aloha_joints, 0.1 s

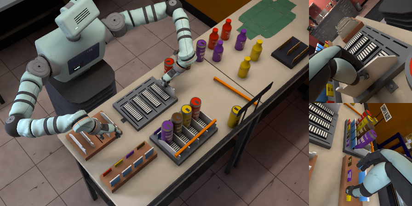R joints 87 71 -51 98 127 -82 12, 552 -178 182, 0 0 -100, 52 85 0, 46, tips 13 10 104, 20 68 105, 5 69 105. L joints 91 87 -84 103 161 -76 -48, 456 251 79, -10 -4 -99, 6 100 -4, 0, tips 13 -34 104, 18 -46 105, 4 -45 103. Torso joints 177. Base. Camera 1225 -534 1511, -42 38 -82, 68 74 0
[1.595, 1.514, -1.459, 1.802, 2.806, -1.331, -0.843, 0.00, 0.013, -0.034, 0.104, 0.018, -0.046, 0.105, 0.004, -0.045, 0.103, 1.517, 1.241, -0.894, 1.709, 2.224, -1.426, 0.217, 0.58, 0.013, 0.010, 0.104, 0.020, 0.068, 0.105, 0.005, 0.069, 0.105, 0.177, 0.000, 0.000, 0.000]

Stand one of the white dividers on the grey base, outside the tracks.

[1.584, 1.505, -1.465, 1.798, 2.808, -1.332, -0.842, 0.00, 0.014, -0.049, 0.097, 0.017, -0.038, 0.102, 0.004, -0.040, 0.101, 1.518, 1.242, -0.894, 1.711, 2.224, -1.427, 0.218, 0.58, 0.012, 0.009, 0.104, 0.020, 0.068, 0.105, 0.005, 0.070, 0.105, 0.177, 0.000, 0.000, 0.000]
